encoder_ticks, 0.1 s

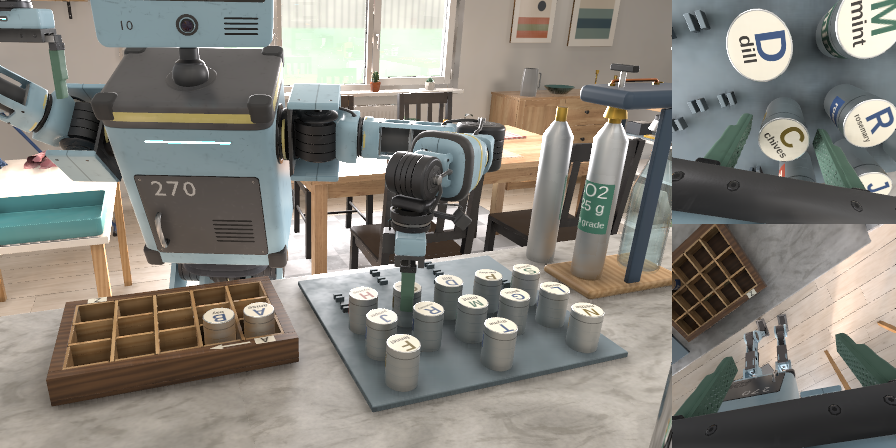R joints 155 42 -81 104 -47 115 -105, 345 -198 390, 0 0 -100, 0 -100 0, 110. L joints 101 85 -77 122 90 -92 -59, 377 424 64, 0 0 -100, 100 -9 0, 68. Torso joints 434. Base. Camera 1223 327 505, -94 -3 -35, -3 100 1
3815,2526,1128,3232,1510,3356,848,110,3200,3018,1177,3432,3069,1005,1376,68,434,0,0,2048

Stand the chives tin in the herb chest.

3815,2525,1128,3232,1510,3356,848,110,3201,3019,1177,3432,3069,1005,1376,38,434,0,0,2048
